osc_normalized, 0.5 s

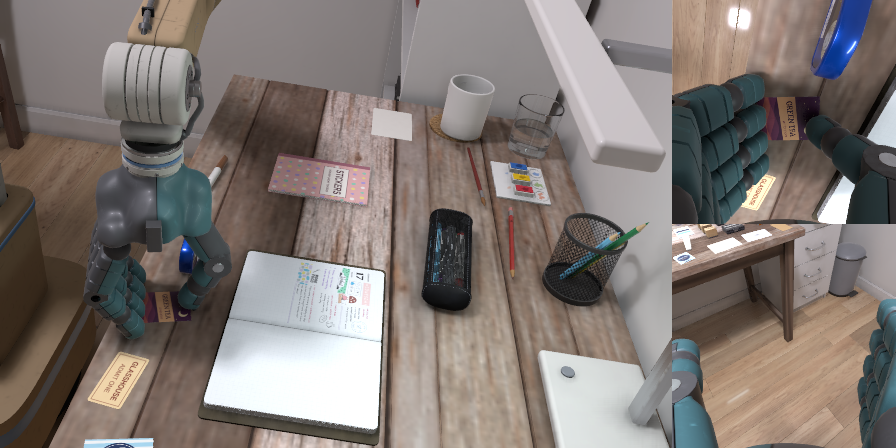R 606 27 152, 50 75 -42, 82 -57 -4, 156, tips 0 -96 181, 43 93 184, 14 93 184, -14 93 184, -43 93 184. L 394 595 27, 0 1 -100, -28 96 1, 36, tips 0 35 180, 43 -28 183, 14 -28 183, -14 -28 183, -43 -28 183. Camera 963 777 590, -80 1 -60, -9 99 13

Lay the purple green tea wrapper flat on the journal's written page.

[0.000, 0.000, 0.000, 0.000, 0.000, 0.000, -1.00, 0.000, 0.000, 0.000, 0.000, 0.000, 0.000, 0.000, 0.000, 0.000, 0.000, 0.000, 0.000, 0.000, 0.000, 0.000, -0.001, 0.000, 0.000, 0.000, 0.000, 0.000, 0.80, 0.000, -0.097, -0.040, 0.000, 0.037, -0.013, 0.000, 0.037, -0.013, 0.000, 0.037, -0.013, 0.000, 0.037, -0.013]
